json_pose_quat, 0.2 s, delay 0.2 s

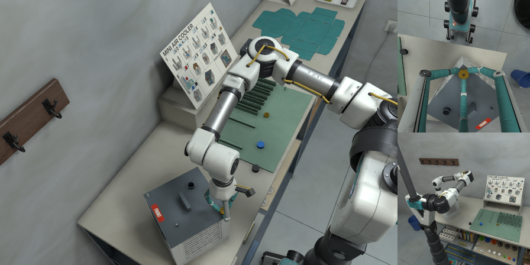R 366 90 223, 0 0 -100, 37 93 0, 21, tips 0 -18 199, 15 8 199, -14 8 199. Base. Camera 145 506 1217, 36 -52 -78, -87 -49 -7
{"arm": {"position": [0.366, 0.090, 0.223], "rotation": [0.000, -0.187, -0.982, 0.000], "gripper": 0.021, "thumb": [0.000, -0.018, 0.199], "index": [0.015, 0.008, 0.199], "middle": [-0.014, 0.008, 0.199]}, "base": [0.000, 0.000, 0.000]}

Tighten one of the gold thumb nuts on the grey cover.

{"arm": {"position": [0.366, 0.091, 0.222], "rotation": [0.000, -0.615, -0.789, 0.000], "gripper": 0.005, "thumb": [0.000, 0.000, 0.192], "index": [-0.009, -0.004, 0.188], "middle": [0.008, -0.006, 0.189]}}
